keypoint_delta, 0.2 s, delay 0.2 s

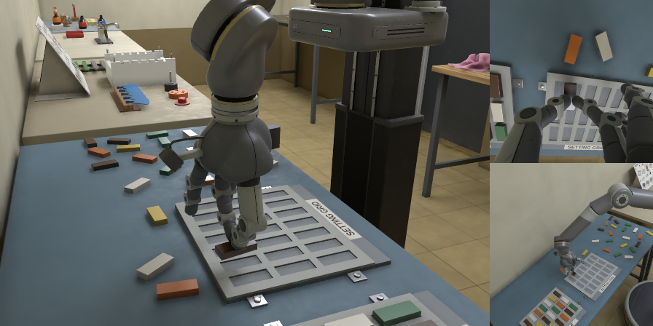R -14 341 597, -1 100 9, -46 -8 88, 1, tips 0 -13 176, 30 97 176, 0 11 179, -30 97 176. Base. Camera 419, 0 37 93, 100 0 0

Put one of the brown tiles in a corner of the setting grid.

R519518486499500503507500497t500507497i500500500m500488494r500500500
